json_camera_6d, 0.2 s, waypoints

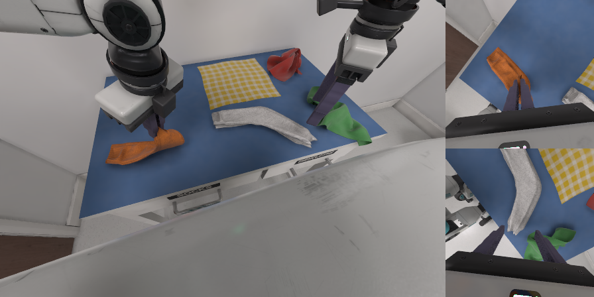R 241 -104 389, -1 53 85, 44 -76 48, 84. L -160 -41 368, -28 36 89, 50 -74 46, 6. Base. Head -19 58. Camera 1137, 0 -53 -85
{"right": {"position": [0.241, -0.104, 0.389], "rotation": [-0.898, -0.376, 0.230, 0.440, -0.760, 0.478], "gripper": 0.084}, "left": {"position": [-0.160, -0.041, 0.368], "rotation": [-0.820, -0.571, -0.023, 0.499, -0.735, 0.459], "gripper": 0.006}, "base": [0.000, 0.000, 0.000], "head": [-0.327, 1.014]}

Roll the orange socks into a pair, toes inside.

{"right": {"position": [0.241, -0.104, 0.389], "rotation": [-0.898, -0.376, 0.230, 0.440, -0.760, 0.477], "gripper": 0.084}, "left": {"position": [-0.156, -0.040, 0.366], "rotation": [-0.844, -0.529, 0.088, 0.507, -0.732, 0.456], "gripper": 0.007}, "base": [0.000, 0.000, 0.000], "head": [-0.327, 1.014]}
